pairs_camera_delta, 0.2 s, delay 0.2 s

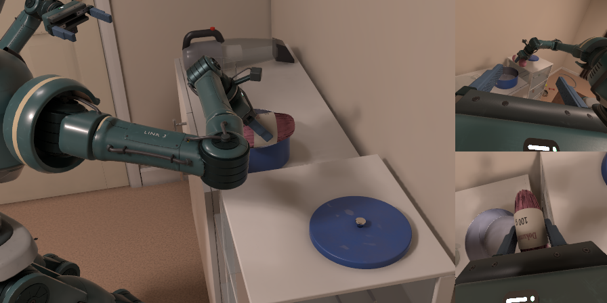R 84 -53 1366, 65 55 53, 21 54 -82, 54. L -350 -316 1480, 78 37 -51, -63 52 -58, 110. Camera 888, -6 -82 -56

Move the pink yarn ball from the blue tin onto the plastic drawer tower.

R: position x=+18 y=+55 z=-80 rotation rx=-0.6 ry=-1.3 rz=-0.6 grip=-3 | L: position x=+0 y=+0 z=+0
